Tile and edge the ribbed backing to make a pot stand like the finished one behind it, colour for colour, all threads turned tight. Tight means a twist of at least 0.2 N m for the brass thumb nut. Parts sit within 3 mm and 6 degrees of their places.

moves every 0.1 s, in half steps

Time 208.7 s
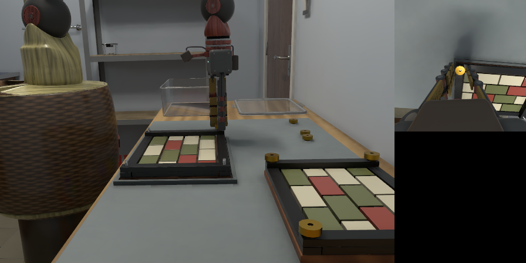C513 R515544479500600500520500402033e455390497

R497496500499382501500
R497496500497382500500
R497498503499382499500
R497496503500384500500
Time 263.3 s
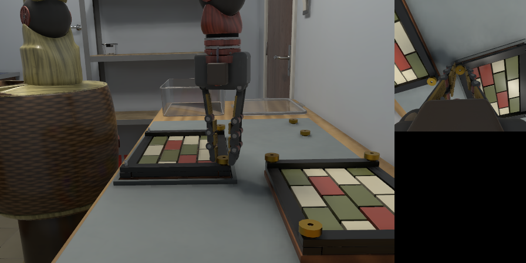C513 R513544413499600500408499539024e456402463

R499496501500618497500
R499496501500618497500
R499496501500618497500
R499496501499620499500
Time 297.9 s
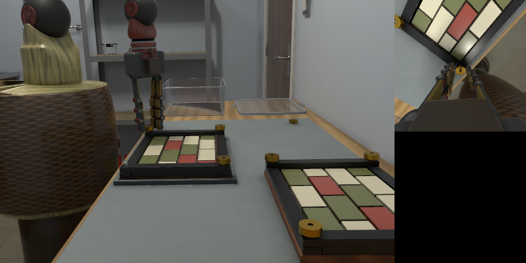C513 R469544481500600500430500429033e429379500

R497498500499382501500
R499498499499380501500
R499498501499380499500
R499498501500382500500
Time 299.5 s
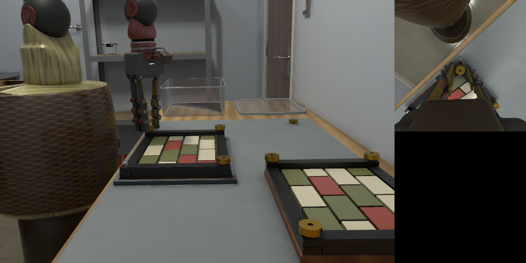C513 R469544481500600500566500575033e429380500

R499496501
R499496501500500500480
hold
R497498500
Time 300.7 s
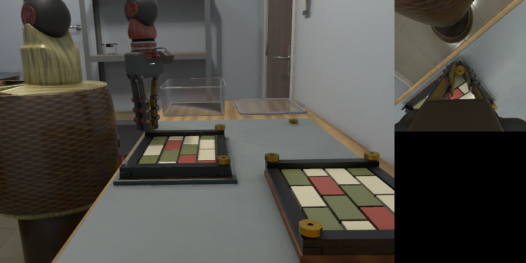C513 R469544481500600500562500578024e429380500

R497496500500546500500
R497496500500588500500
R497496500500612500500
R497496500501618499500
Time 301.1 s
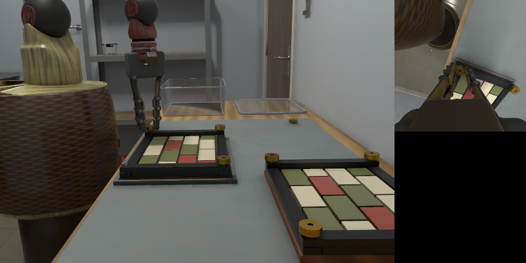C513 R469544481500600500596500528024e429380500

R497496500501620499500
R499496501501618499500
R499496501501618499500
R499496501501618499500
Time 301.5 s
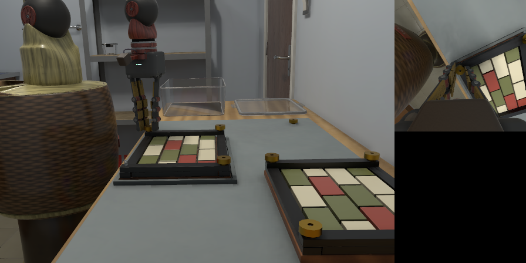C513 R469544481500600500590500457024e430380500

R499496501501620499500
R499496501501620499500
R499496501501618499500
R499496501501618499500
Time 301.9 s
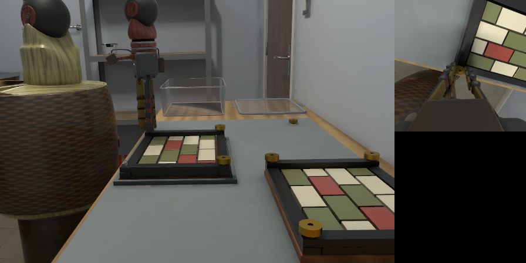C513 R469544481500600500518500402024e430380500

R500496503501618499500
R500496503501618499500
R501496501501618499500
R501496501500618497500
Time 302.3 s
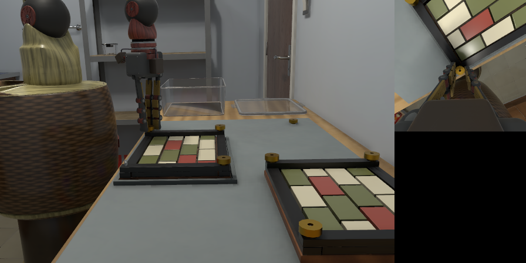C513 R469544481499600500439499420024e430380499

R501496501500620497500
R501496501500620497500
R500496500500618497500
R500496500500618497500
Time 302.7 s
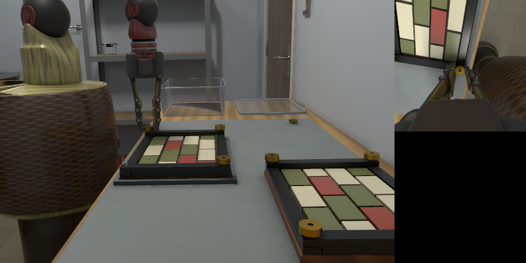C513 R469544481499600500400499492024e430380500

R500496500500618497500
R500496500500618497500
R501496499500618497500
R500496500500618497500
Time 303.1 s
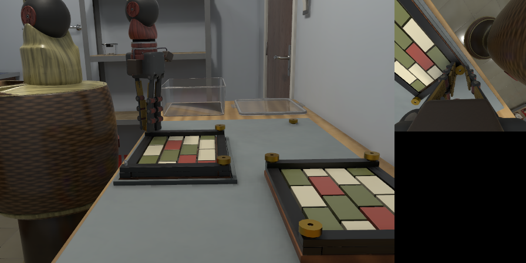C513 R469544481499600500427499568024e430380499

R500496500500620497500
R499496499500620497500
R499496499499618499500
R499496499499610499510
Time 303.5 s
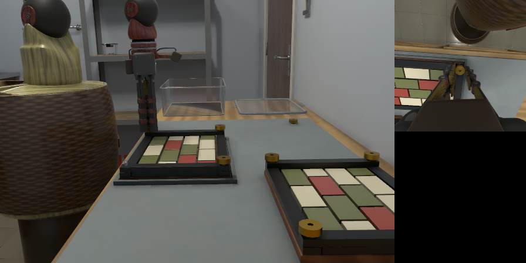C513 R469544481500600500501500600024e430380499

R499496499499572499509
R499494499499530499500
hold
hold
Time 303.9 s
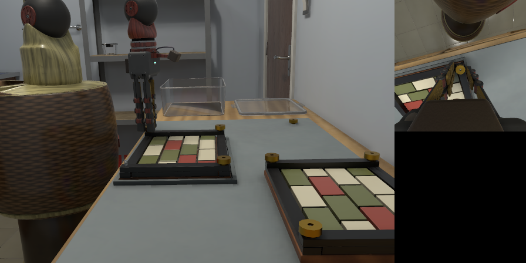C513 R469543481500600500524500597033e429379500

hold
hold
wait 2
R497498500500454500500
R497498500500406500500
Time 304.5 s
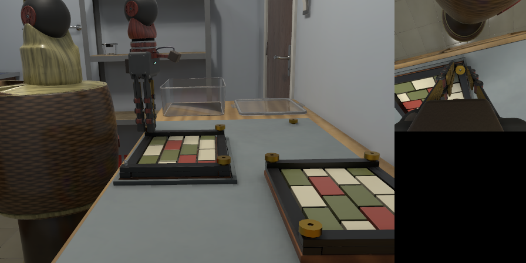C513 R469544481500600500513500599033e429379500

R499498501500382500500
R499498501499382501500
R497498500499382501500
R497496500500382500500
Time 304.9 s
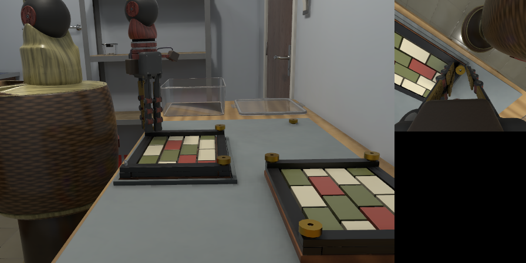C513 R469544481500600500436500577033e430380500

R497496500500382500500
R497496500500382500500
R499498501500382500500
R499498501500382500500
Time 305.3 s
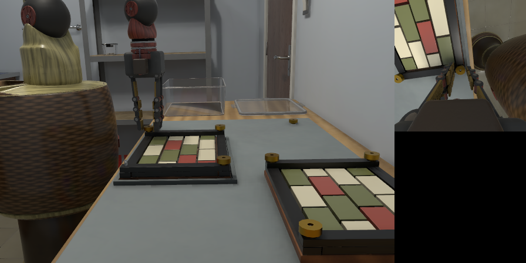C513 R469544481500600500400500504033e429380500

R497498500499382499500
R497496500499382499500
R497496500499382501500
R497498500499380501500
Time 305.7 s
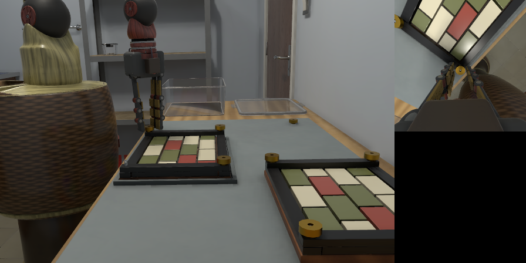C513 R469543481500600500430500429033e429380500

R500498500500380500500
R499498501500382500500
R497496500499382499500
R497496500499382499500
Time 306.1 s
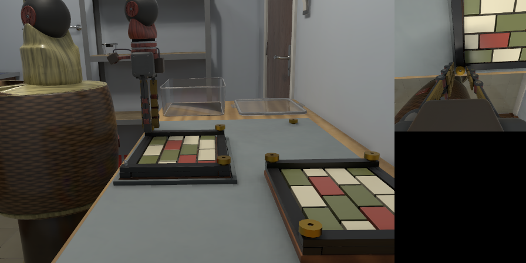C513 R469544481500600500506500400033e429380500

R497498500497382500500
R499498501499382501500
R499498501499382501500
R500496500500382500500
